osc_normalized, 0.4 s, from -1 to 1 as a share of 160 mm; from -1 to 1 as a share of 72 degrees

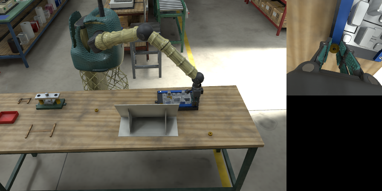R 906 -427 63, 0 1 -100, -21 98 1, 25. Base. Camera 925 -1811 1276, -23 73 -64, 97 25 -5

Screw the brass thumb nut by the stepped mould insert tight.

[0.000, 0.000, 0.000, -0.004, -0.001, -0.620, 1.00, 0.000, 0.000, 0.000]
